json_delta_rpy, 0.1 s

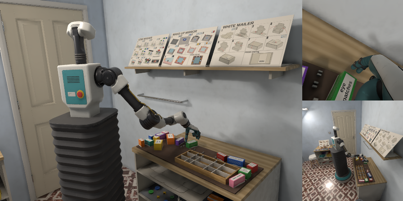R 414 -579 69, 0 0 -100, 70 -71 0, 91, tips 15 -6 125, 24 100 125, 6 100 125, -10 40 66, -21 39 59. Base. Camera -1090 -780 699, 93 31 -21, 30 -95 -6

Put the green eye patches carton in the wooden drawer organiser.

{"arm": {"position": {"x": 0.3, "y": -0.3, "z": -5.4}, "grip": 0.94}}
